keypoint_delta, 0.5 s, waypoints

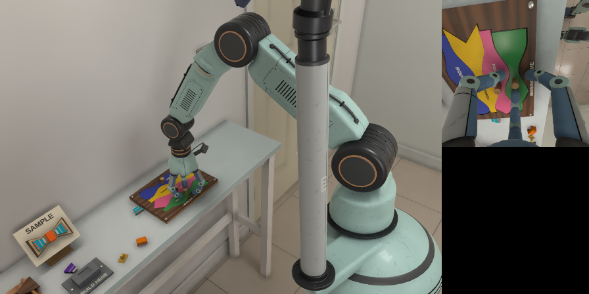R -155 898 982, 0 100 -1, 24 -1 -97, 40, tips 0 -28 147, 24 14 146, -24 14 147. Base. Camera 927, -3 60 80, 100 5 0

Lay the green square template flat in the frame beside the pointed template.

R504460497498499505500499496t500500500i501501500m499500500
